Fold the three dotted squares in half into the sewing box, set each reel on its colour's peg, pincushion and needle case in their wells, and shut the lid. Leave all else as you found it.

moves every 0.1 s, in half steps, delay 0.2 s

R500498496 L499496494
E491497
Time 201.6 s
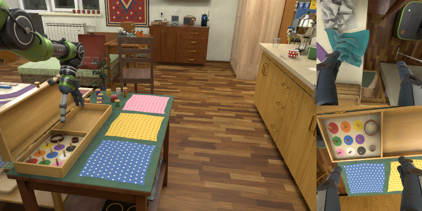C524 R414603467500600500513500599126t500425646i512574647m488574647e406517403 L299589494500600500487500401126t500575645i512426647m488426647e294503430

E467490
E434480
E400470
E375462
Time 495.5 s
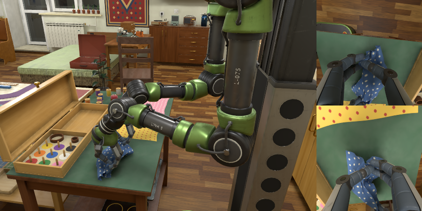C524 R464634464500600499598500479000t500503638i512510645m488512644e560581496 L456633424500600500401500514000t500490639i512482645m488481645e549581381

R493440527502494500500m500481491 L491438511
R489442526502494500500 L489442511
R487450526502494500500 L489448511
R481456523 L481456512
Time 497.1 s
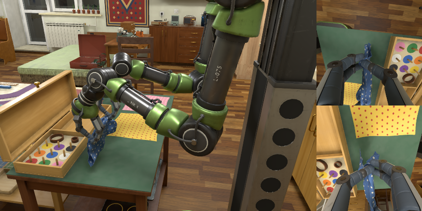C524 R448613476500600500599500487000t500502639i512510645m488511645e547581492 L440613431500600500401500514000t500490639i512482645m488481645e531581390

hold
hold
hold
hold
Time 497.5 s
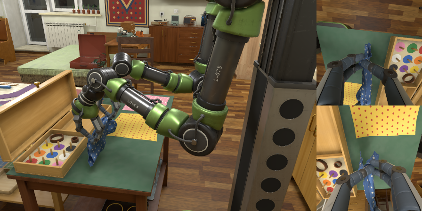C524 R448613476500600500599500487000t500502639i512510645m488511645e547581492 L440613431500600500401500514000t500490639i512482645m488481645e531581390

hold
hold
hold
hold
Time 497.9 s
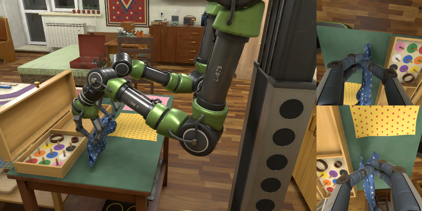C524 R448613476500600500599500487000t500502639i512510645m488511645e547581492 L440613431500600500401500514000t500490639i512482645m488481645e531581390

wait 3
B500495500
B500485500
B500471500
B500459500
B500449500
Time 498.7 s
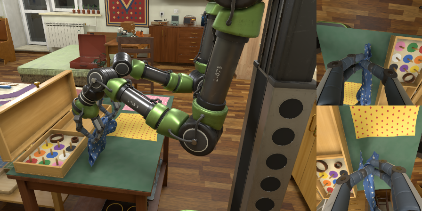C524 R448613477500600500599500487000t500502639i512510645m488511645e547581494 L440613432500600500401500514000t500490639i512482645m488481645e531581393

B500441500
B500436499
B500435499
B500437500
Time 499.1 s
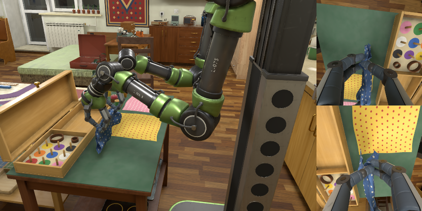C524 R451613498500600500599500486000t500502639i512510645m488511645e550581514 L443613453500600500401500514000t500490639i512482645m488481645e534581413

B500440500
B500447500
B500456500
B500467500
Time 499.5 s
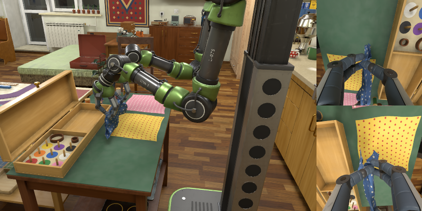C524 R455613527500600499599500486000t500502639i512510645m488511645e554581546 L446613482500600500401500514000t500490639i512482645m488481645e538581444

B500480499
B500492500
hold
hold
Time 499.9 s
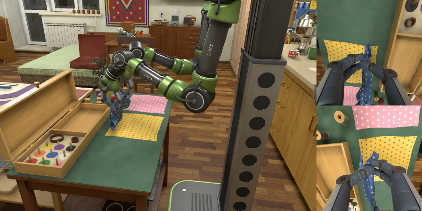C524 R456613540500600499599500486000t500502639i512510645m488511645e555581555 L448613495500600499401500514000t500490639i512482645m488481645e539581454

hold
hold
hold
hold
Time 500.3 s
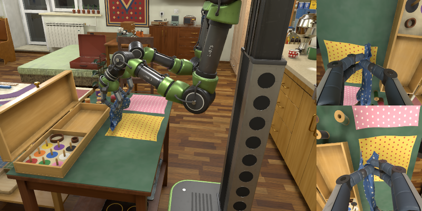C524 R456613538500600500599500486000t500502639i512510645m488511645e555581555 L448613493500600500401500514000t500490639i512482645m488481645e539581453

hold
hold
R502500498 L502502498
R502512500e498514500 L502512500e498514500
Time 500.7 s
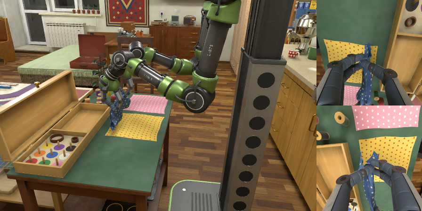C524 R456613539500600499599500486000t500502639i512510645m488511645e555581555 L448613494500600500401500514000t500490639i512482645m488481645e539581454

R502528502e498530500 L502528500e498530500
R502544502e498546500 L502542500e498546500
R502546500e498548500 L502546500e498548500
R502536500e498538500 L502536500e498538500
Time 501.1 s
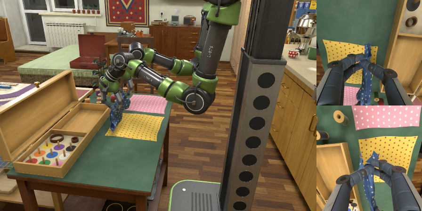C524 R456615539500600500599500486000t500502639i512510645m488511645e555583555 L448615494500600500401500514000t500490639i512482645m488481645e539582454

hold
hold
R502500500
hold
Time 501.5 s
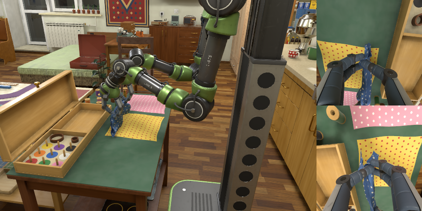C524 R456621539500600500599500486000t500502639i512510645m488511645e555590555 L448621494500600500401500514000t500490639i512482645m488481645e539589454

hold
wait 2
R484498502 L484500502
R466500504 L466500502
R442500507 L444500505
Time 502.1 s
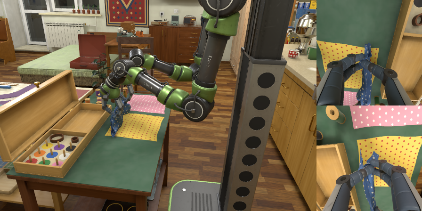C524 R456622539500600500599500486000t500502639i512510645m488511645e555590555 L448621494500600500401500514000t500490639i512482645m488481645e539589454

R429500509 L430500507
R418500508 L422502508
R417500511 L418502508
R417502511 L418502508
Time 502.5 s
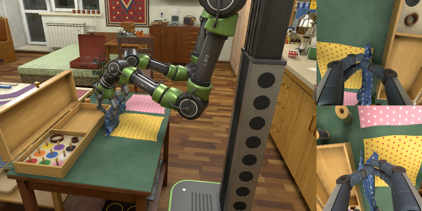C524 R446622540500600500599500486000t500502639i512510645m488511645e544588553 L438622495501600500401501514000t500490639i512482645m488481645e530587457

R421502510 L420502508
R427506509 L426504507
R433510509 L433510509
R437516508 L438516508
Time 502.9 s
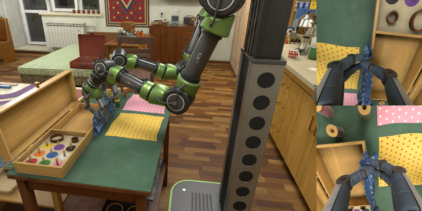C524 R432623542500600500599500486000t500502639i512510645m488511645e532584552 L424623497501600500401501514000t500490639i512482645m488481645e518583461

R439520510 L440520508
R443522509 L442524507
R447524509 L446524507
R450526506 L450526506
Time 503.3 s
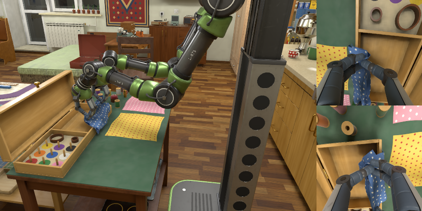C524 R422625543500600500599500486000t500502639i512510645m488511645e525581552 L415625498501600500401501514000t500490639i512482645m488481645e511580463

R454526506 L454524506
R458526505 L458526505
R462524505 L462526505
R467526506 L466526504
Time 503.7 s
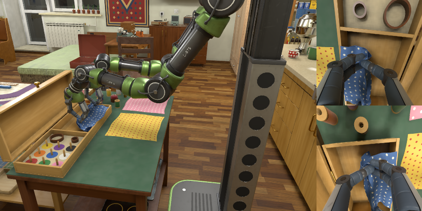C524 R413630544500600500599500486000t500502639i512510645m488511645e517577552 L405630499501600500401501514000t500490639i512482645m488481645e503576466

R469524506 L468524504
R469524506 L470524504
R470524504 L472524502
R472524504 L472524502
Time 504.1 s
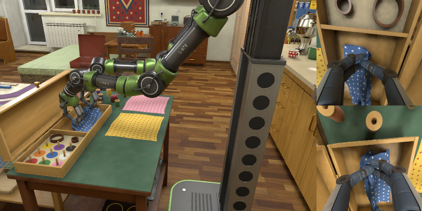C524 R406635545500600500599500486000t500502639i512510645m488511645e509572552 L398635500501600500401501514000t500490639i512482645m488481645e496570468

R476524503 L474522501
R480520503 L478520503
R484514502 L484516502
R492508501
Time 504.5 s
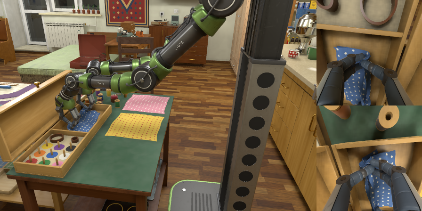C524 R401640546500600500599500486000t500502639i512510645m488511645e503567551 L393640501501600500401501514000t500490639i512482645m488481645e489564470

L498502500
hold
R502498500
hold
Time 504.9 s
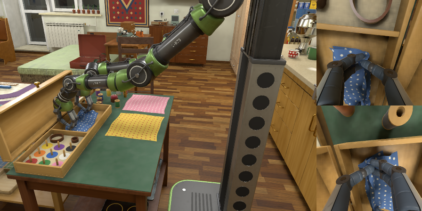C524 R399641546500600500599500486000t500502639i512510645m488511645e501565551 L391641501501600500401501514000t500490639i512482645m488481645e487562470

hold
Rt500514492i500484492m500484492 Lt500486491i500516494m500517494
Rt500512494i500486494m500486494 Lt500489492i500514495m500515495
R502500500t500509496i500487495m500487495 L504500498t500491494m500514495
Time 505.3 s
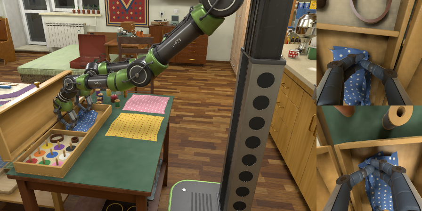C524 R399641546500600500599500486000t500502639i512510645m488511645e501565551 L391641501500600500401500514000t500490639i512481645m488481645e487562470

R502502500t500499501i500493498m500493498 Lt500503500i500511498m500512498
Rt500484505i500503500m500502500 L504502498t500520505i500506500m500506500
R502502500t500480506i500506501m500505501 Lt500523506i500503501m500504501
Rt500479506i500508501m500506502 Lt500524506i500502501
Rt500489502i500505501 Lt500513502i500499501
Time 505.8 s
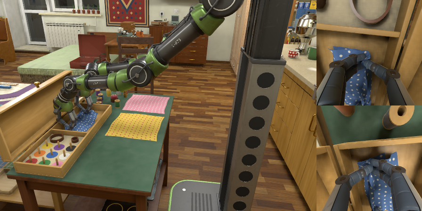C524 R399642546500600500599500486000t500495642i512511645m488511645e500565551 L391642501500600500401500514000t500500642i512486645m488486645e487562470

Rt500495501 Lt500511502
Rt500497501
Rt500495501i500502501m500502500 Lt500510502i500498500m500498500
R498500500 Lt500511502
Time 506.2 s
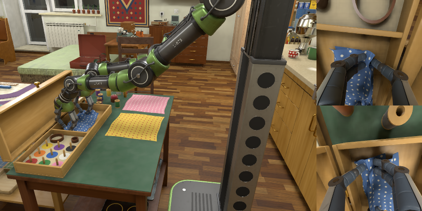C524 R399642546500600500599500486017t500483645i512517646m488517647e500565551 L392642501500600500401500514011t500513644i512485646m488485646e488563470

Ri500502500 L496500501t500511502
Rt500495501 Lt500511502
R500498500t500495500i500502499m500501499 L496496502t500511502i500499500m500499500
R500492500i500501500 L496492501t500511502
R500484500t500496500i500502500m500502500 L496482501t500511502i500498500m500498500
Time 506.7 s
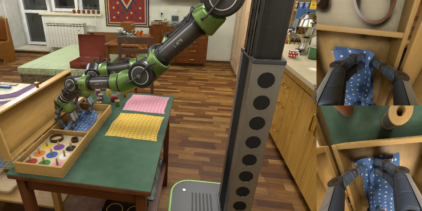C524 R399642546499600500599501486022t500479646i512518646m488519647e500565551 L392642501499600500401499514016t500517645i512484646m488484646e488563470

R500474500 L496470501t500510502i500499500
R502466502t500498500 L498460500t500511501i500498500m500498500
R502460502t500501500i500501500 L502456500t500508501
R508456501t500501500i500503500m500503500 L508456499t500507500i500497500m500497500
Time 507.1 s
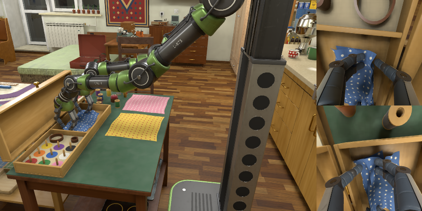C524 R398639546500600500599500486028t500475646i512520646m488520647e501566551 L392639501500600500401500514024t500523646i512482646m488482646e489564470

R514454500 L516454498t500498499i500497500
R524452499t500497500i500505500m500505500 L526450497t500497499i500494500m500494500
R532448500 L535448493
R542448501t500495500i500506500m500506500 L543446491t500502500i500493500m500493500
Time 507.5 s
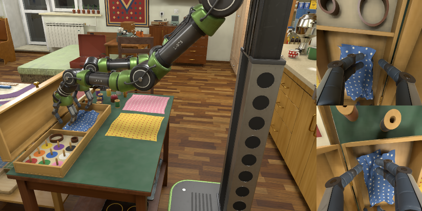C524 R399633546500600500599500486029t500476646i512522646m488522647e503567552 L392633501500600500401500514033t500530646i512480646m488480646e491566469

R547448502t500496500i500504500 L547448490
R545454502t500496500i500505500m500505500 L545452490t500504500i500494500m500494500
R538460501t500497500i500503500 L539460491
R528470500 L528472495
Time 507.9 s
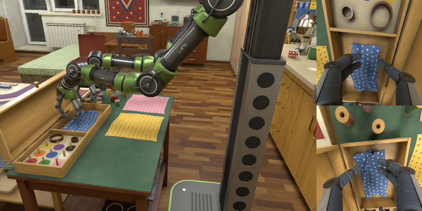C524 R406624546499600500599501486040t500471646i512528646m488528647e511574552 L400623499500600500401500514039t500529646i512473646m488473647e499573467

L516484496i500499500m500499500
hold
hold
hold
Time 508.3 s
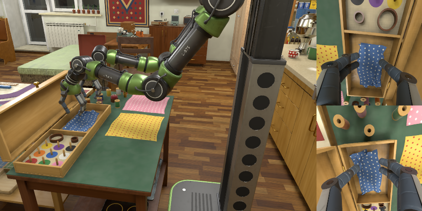C524 R410619547499600500599501486045t500469646i512530647m488531647e514575552 L404619498500600500401500514045t500531646i512469647m488469647e502575466

R500512500
R500526498500500502500t500501500i500499500m500499500
R498544498501500504500
R498556498501500504500
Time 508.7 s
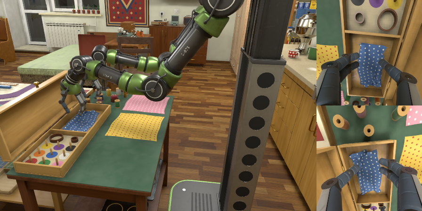C524 R410620547500600500599500486045t500469646i512530647m488531647e514575552 L404619498500600500401500514045t500531646i512469647m488469647e502575466

R496562499501500504500i500499500
R496564499501500504500
R496558499501500504500
R498552498501500504500
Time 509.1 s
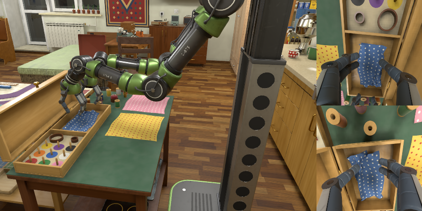C524 R409630546498600500599502486043t500469646i512530647m488530647e514576552 L404619498500600500401500514045t500531646i512469647m488469647e502575466

R500542498
R502534500
R502528500
R502524500
